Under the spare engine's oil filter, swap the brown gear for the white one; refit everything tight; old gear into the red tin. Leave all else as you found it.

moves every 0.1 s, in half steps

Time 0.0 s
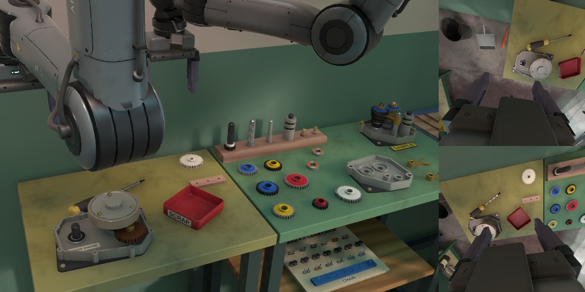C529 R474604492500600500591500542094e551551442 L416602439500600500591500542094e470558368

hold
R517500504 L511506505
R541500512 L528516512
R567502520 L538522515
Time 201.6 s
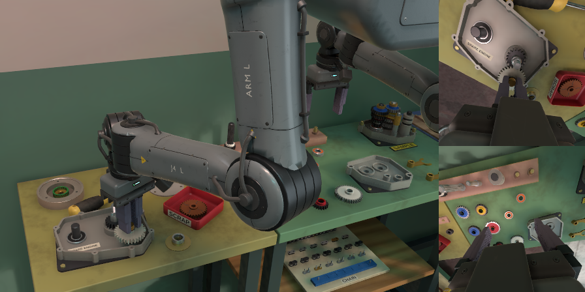C529 R569632532500600500591500541094e610586452 L460656441500600500565500576016e518582376

L501500498
L500498500
hold
L500498500
hold
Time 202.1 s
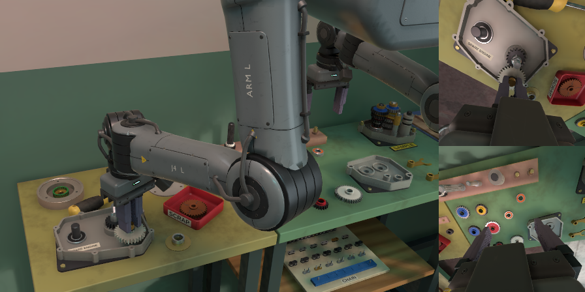C529 R569632532500600500591500541094e609586452 L460656440500600500565500576016e518582376

hold
L500488500
L500476500
L500474500
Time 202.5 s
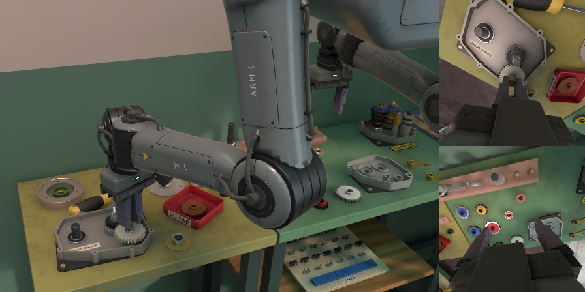C529 R569632532500600500591500541094e610586452 L460653440500600500565500576016e519582376

L500478500
L500486500
hold
L500502500
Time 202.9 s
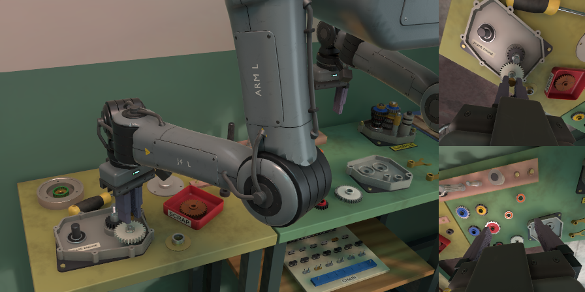C529 R569632532500600500591500541094e610586452 L460650440500600500565500576016e521582377

hold
hold
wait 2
L500510500
L498520499
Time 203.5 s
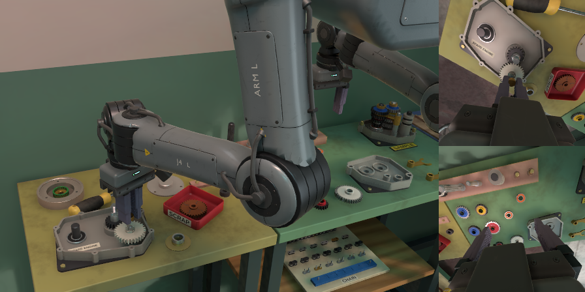C529 R569632532500600500591500541094e610586452 L460651441500600500565500576016e520582377

L500520497
L500518500
L502516501
L500512500500500500511
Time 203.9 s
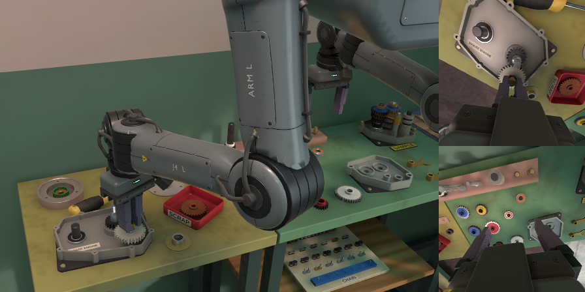C529 R569632532500600500591500541094e610586452 L460655440500600500565500576016e518582376

L500508500
hold
hold
hold
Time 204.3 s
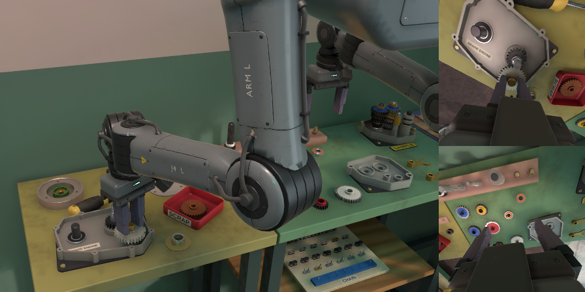C529 R569632532500600500591500541094e610586452 L460656440500600500565500576027e518582376

L500500500
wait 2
L499488502
L499480502
L499484502
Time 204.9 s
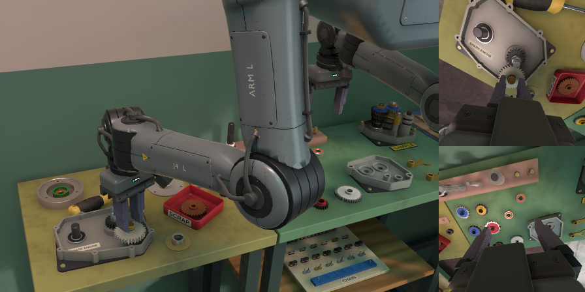C529 R569632532500600500591500541094e610586452 L459654441500600500565500576027e519582376

hold
L500498500
L500500500500500500474
hold
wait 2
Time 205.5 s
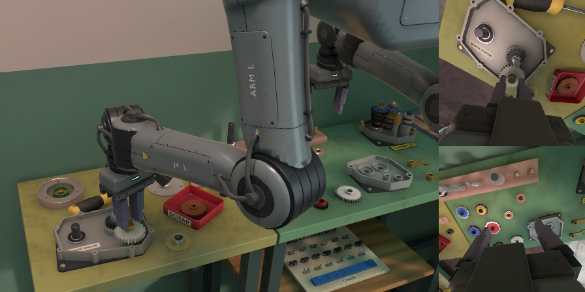C529 R569632532500600500591500541094e610586452 L459653441500600500565500576027e519582377

hold
hold
hold
hold
hold
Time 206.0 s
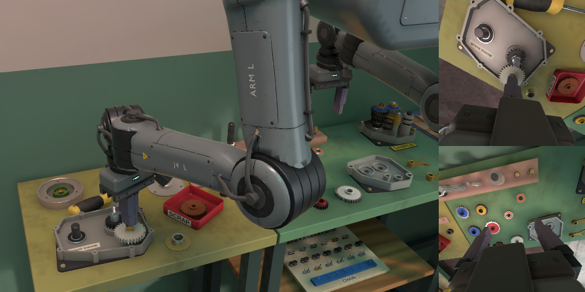C529 R569632532500600500591500541094e610586452 L459653441500600500565500576000e519582377

L500506500
L500512500
L500514500
L501518498
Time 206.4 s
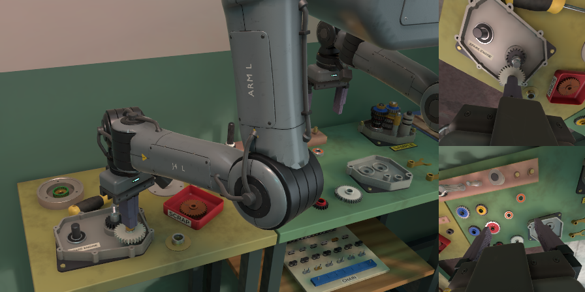C529 R569632532500600500591500541094e610585452 L459654441500600500566500575000e518582376

L501526498
L501532498
hold
hold
hold
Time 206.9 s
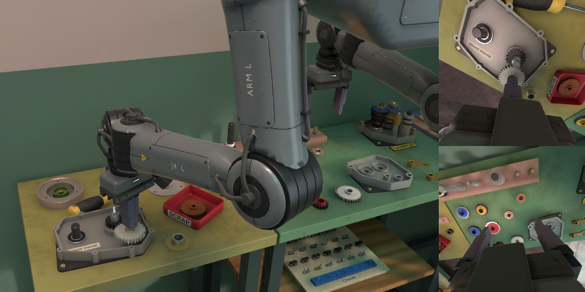C529 R569632532500600500591500541094e610585452 L459655441500600500566500575000e518582376

L500522497
L500512497
L500504497
L500496497500500503524
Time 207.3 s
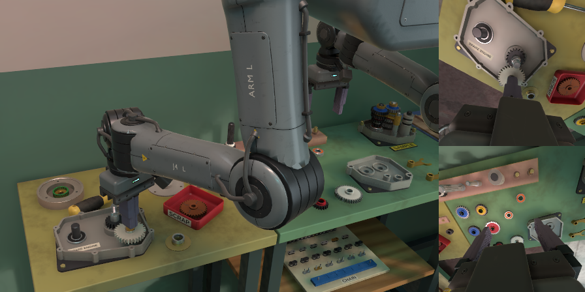C529 R569632532500600500591500541094e610586452 L459655441501600500565500576000e519582377

L500494497
hold
L499498502
hold
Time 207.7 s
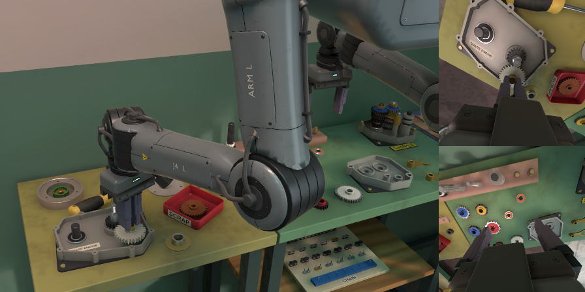C529 R569632532500600500591500541094e609586452 L459654440500600500566500576019e519582375

hold
L500502500
L500508500
L500514500
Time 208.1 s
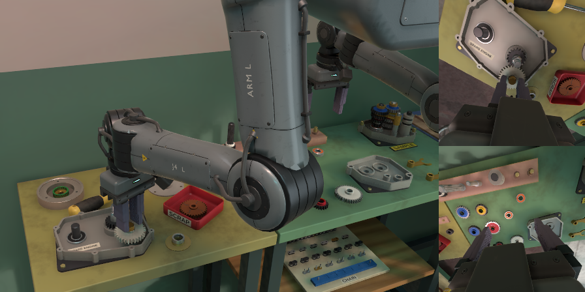C529 R569632532500600500591500541094e609586452 L459655440499600500565500576024e518582375

L500514500
L502510501
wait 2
L500500500500500500476
hold
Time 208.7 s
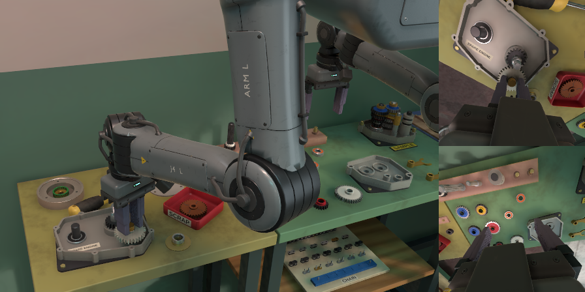C529 R569632532500600500591500541094e610586452 L459657440499600500565500576024e517582375

hold
hold
hold
hold
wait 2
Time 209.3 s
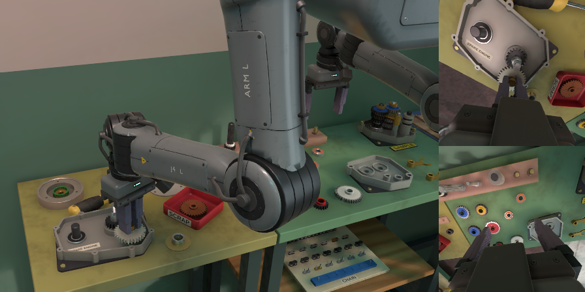C529 R569632532500600500591500541094e610586452 L460657441500600500566500576016e517582375

L498498499
hold
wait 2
L498498499500500500513
hold
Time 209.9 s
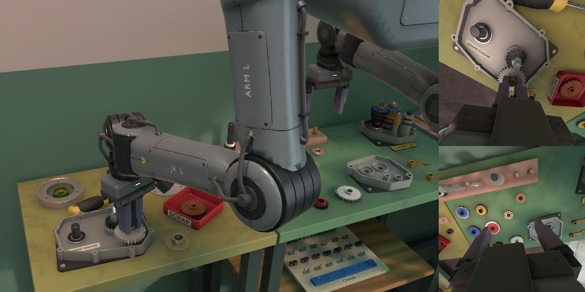C529 R569632532500600500591500541094e610586452 L460657441500600500566500576016e517582375

hold
hold
L502500501
hold
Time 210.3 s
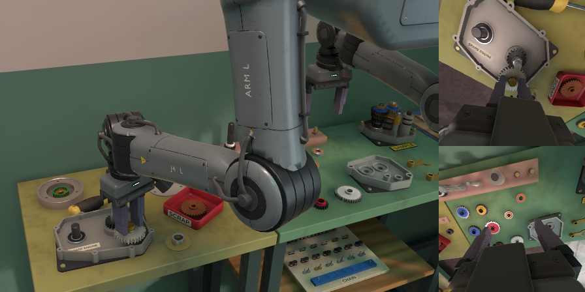C529 R569632532500600500591500541094e609586452 L459656440500600500566500576029e517582375

hold
hold
L500488500
L504476501500500500512
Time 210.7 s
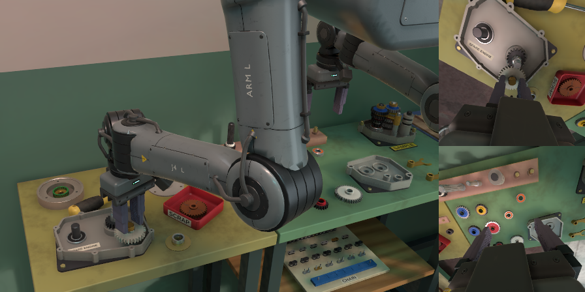C529 R569632532500600500591500541094e610586452 L459654440500600500566500575029e518582375

L525472503
L547474506
L569486509
L581502510
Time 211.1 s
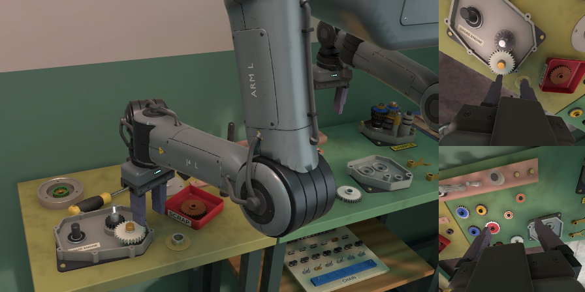C529 R569632532500600500591500541094e610586452 L469650442499600500565500576041e520580370

L581522510
L570536508
L544544504
L518544503e471502499
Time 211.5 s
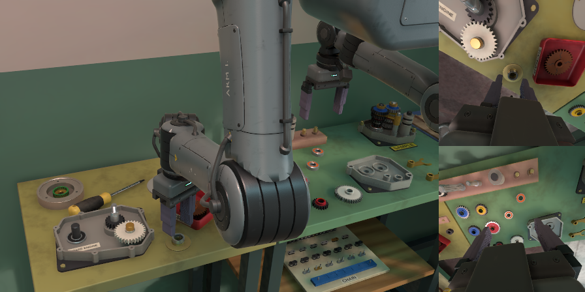C529 R569632532500600500591500541094e610586452 L484658443499600500566501576041e512578361

L503530502e484504506
Le498502503
hold
L502500501
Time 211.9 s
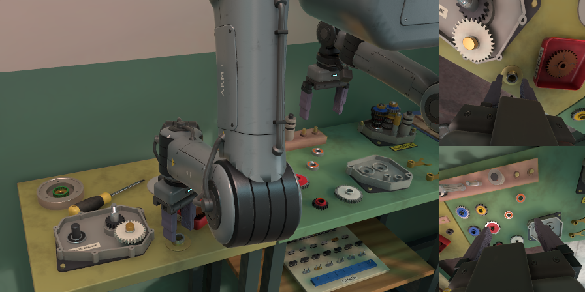C529 R569632532500600500591500541094e610586452 L484661444500600500566500576041e509579362

hold
L500500500
hold
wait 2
L498514499
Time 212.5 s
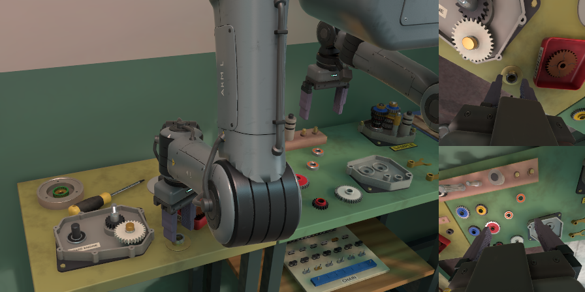C529 R569632532500600500591500541094e610586452 L484661444500600500566500576041e509579362

L498526499
L497528500
L499522502
L500512500
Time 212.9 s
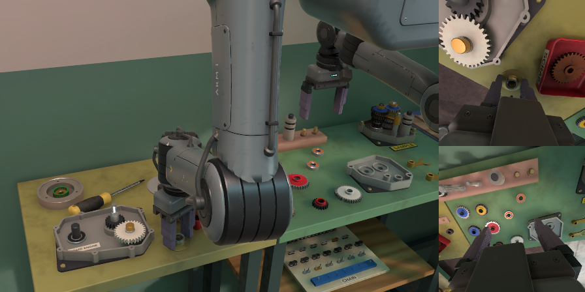C529 R569632532500600500591500541094e610586452 L484667444500600500565500576041e507579363

L500504500
hold
L500500500500500500460
hold
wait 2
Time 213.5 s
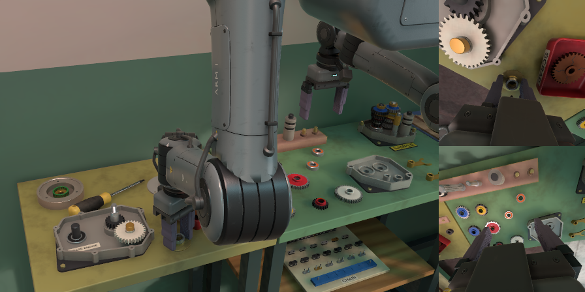C529 R569632532500600500591500541094e610586452 L484667444500600500565500576031e507579363

hold
hold
hold
hold
L500492500
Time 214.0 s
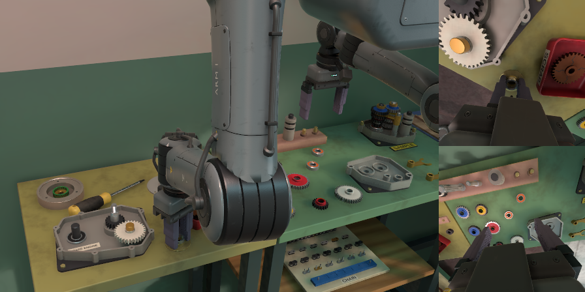C529 R569632532500600500591500541094e610586452 L484667444500600500565500576027e507579363

L500480500
L499456502
L493432503
L469424505
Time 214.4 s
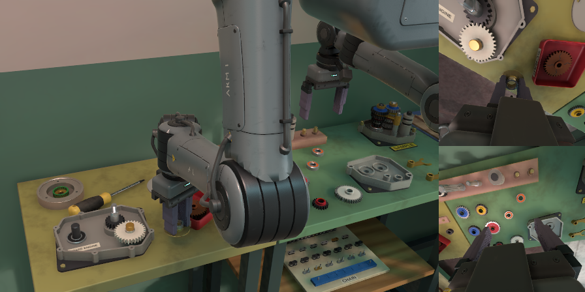C529 R569632532500600500591500541094e610586452 L482655444500600500566500575027e512578362

L443428509
L420440513
L410456513
L406470512
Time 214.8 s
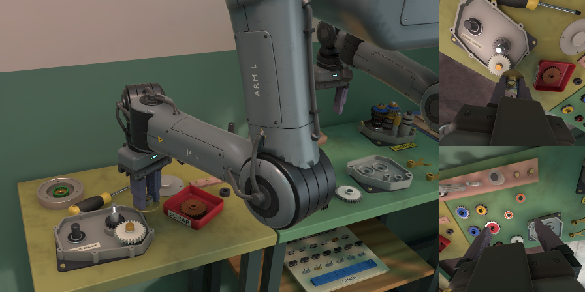C529 R569632532500600500591500541094e610586452 L465644446500600500566500576027e522581376

L409482512
L427500510
L450514509
L473514503
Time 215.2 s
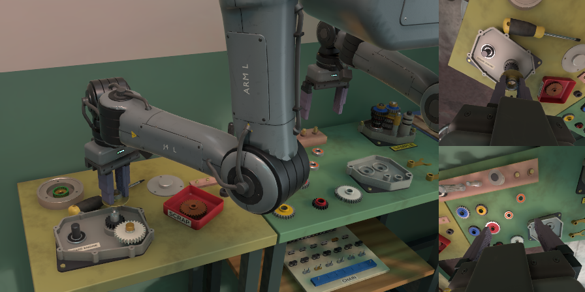C529 R569632532500600500591500541094e610586452 L451644448500600500566500576027e516584387

hold
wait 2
L500500500
hold
hold
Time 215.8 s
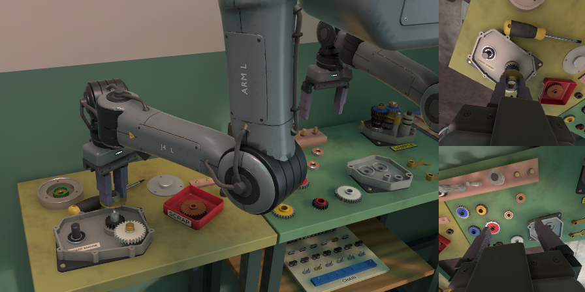C529 R569632532500600500591500541094e610586452 L450645448500600500565500576027e515585387

L500522500
L501542498
L501540498
L500530500
